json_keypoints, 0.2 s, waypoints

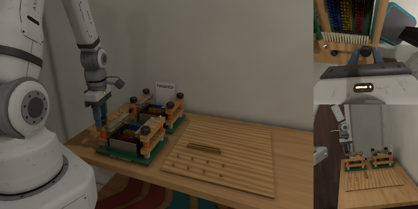R 359 173 127, 0 1 -100, -86 -51 -1, 40. Camera -41 -498 491, 66 65 -38, 69 -72 -2
{"arm": {"points": [358.9, 172.1, 247.0, 384.8, 188.3, 127.2, 333.7, 157.7, 126.9]}}

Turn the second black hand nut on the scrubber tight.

{"arm": {"points": [358.5, 172.1, 247.9, 363.2, 201.9, 128.0, 354.7, 142.9, 127.8]}}
